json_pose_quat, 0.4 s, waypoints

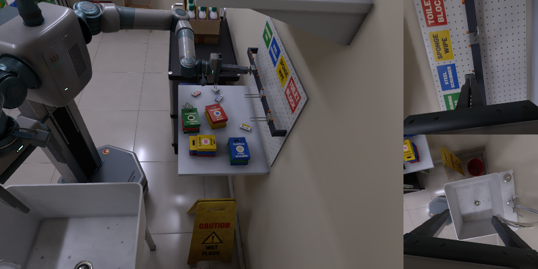R 387 -462 406, 0 0 -100, 0 -100 0, 128. L 770 323 289, 94 34 -4, -4 -1 -100, 3. Base. Camera 803 -638 974, -13 61 -78, 96 28 7
{"right": {"position": [0.387, -0.462, 0.406], "rotation": [0.001, -1.000, 0.000, 0.001], "gripper": 0.128}, "left": {"position": [0.770, 0.323, 0.289], "rotation": [0.567, -0.592, 0.414, -0.397], "gripper": 0.003}, "base": [0.000, 0.000, 0.000]}

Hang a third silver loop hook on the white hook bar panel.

{"left": {"position": [0.775, 0.329, 0.292], "rotation": [0.581, -0.578, 0.405, -0.406], "gripper": 0.000}}
